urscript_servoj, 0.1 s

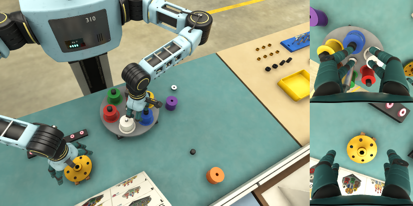R joints 90 47 -99 98 -92 82 116, 490 -201 88, 0 0 -100, -43 90 0, 112, tips 18 -66 131, 19 66 131, -19 66 131, -19 -66 131. L joints 96 35 -97 111 -88 88 25, 417 94 133, 0 4 -100, 65 -76 -3, 34, tips 19 25 131, 19 -25 131, -19 -25 131, -19 25 131. Torso joints 730. Base. Camera 751 -51 783, -45 29 -84, 44 89 7
servoj([1.5729, 0.8185, -1.7206, 1.7158, -1.5979, 1.4232, 2.0284]) # right
rq_move(0) # right
set_thumb([0.018, -0.066, 0.131]) # right
set_index([0.019, 0.066, 0.131]) # right
set_middle([-0.019, 0.066, 0.131]) # right
set_ring([-0.019, -0.066, 0.131]) # right
servoj([1.6670, 0.6131, -1.6863, 1.9314, -1.5304, 1.5274, 0.4447]) # left
rq_move(177) # left
set_thumb([0.019, 0.025, 0.131]) # left
set_index([0.019, -0.025, 0.131]) # left
set_middle([-0.019, -0.025, 0.131]) # left
set_ring([-0.019, 0.025, 0.131]) # left
set_torso([0.730])
set_base([0.000, 0.000, 0.0000])

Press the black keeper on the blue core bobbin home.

servoj([1.5717, 0.8143, -1.7204, 1.7072, -1.5961, 1.4233, 2.0240]) # right
rq_move(1) # right
servoj([1.6527, 0.6120, -1.6955, 1.9271, -1.5457, 1.5113, 0.4421]) # left
set_index([0.019, -0.026, 0.131]) # left
set_middle([-0.019, -0.024, 0.131]) # left
